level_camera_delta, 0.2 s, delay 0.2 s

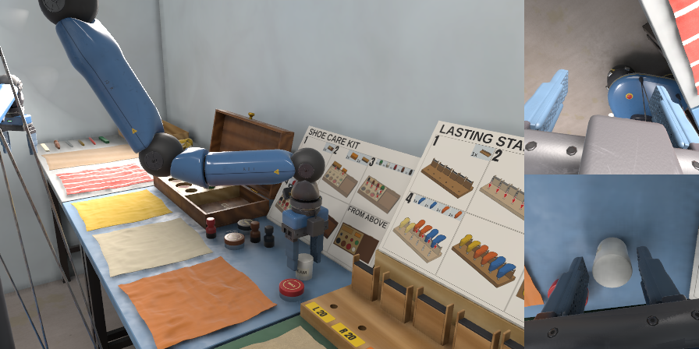R 93 504 917, 0 100 0, 84 0 54, 55. L -845 409 1534, 0 100 0, 98 0 -21, 94. Base. Camera 548, 0 31 95, 100 0 0

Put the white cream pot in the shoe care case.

R500500500500499500492 L500500500 B500500500
